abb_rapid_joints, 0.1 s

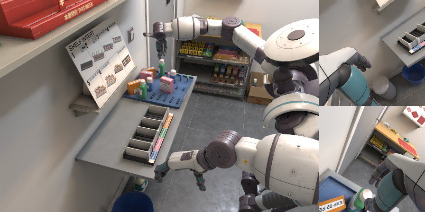R joints 136 48 -110 69 68 -97 107, 869 -550 185, 0 1 -100, 2 -100 -1, 39, tips 21 28 153, 30 88 155, 6 88 154. L joints 78 129 -46 135 101 -43 21, 439 506 262, 0 0 -100, -100 0 0, 119, tips 22 14 152, 30 -130 154, 6 -130 154. Torso joints 392. Base. Camera 342 1014 972, 26 -75 -61, -95 -33 0
T_ROB_R: MoveAbsJ [136.1,48.1,-110.4,69.2,68.1,-96.7,106.9], vmax, fine, tool0;
T_ROB_R: g_MoveTo 39.2;
T_ROB_R: Set_thumb [20.9,28.3,153.3];
T_ROB_R: Set_index [29.7,87.9,154.7];
T_ROB_R: Set_middle [5.8,88.0,154.5];
T_ROB_L: MoveAbsJ [77.6,128.8,-45.5,135.2,101.4,-42.5,20.6], vmax, fine, tool0;
T_ROB_L: g_MoveTo 119.0;
T_ROB_L: Set_thumb [21.5,13.7,151.9];
T_ROB_L: Set_index [29.9,-129.7,153.6];
T_ROB_L: Set_middle [5.8,-130.2,154.5];
Set_torso [391.9];
Set_base [0.0,0.0,0.0];

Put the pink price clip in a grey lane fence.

T_ROB_R: MoveAbsJ [135.7,48.1,-110.5,68.9,67.6,-96.7,107.6], vmax, fine, tool0;
T_ROB_R: g_MoveTo 39.5;
T_ROB_R: Set_thumb [21.1,28.7,153.3];
T_ROB_R: Set_index [29.7,87.7,154.6];
T_ROB_R: Set_middle [5.8,88.1,154.4];
T_ROB_L: MoveAbsJ [77.7,128.9,-45.7,135.1,101.5,-42.5,20.4], vmax, fine, tool0;
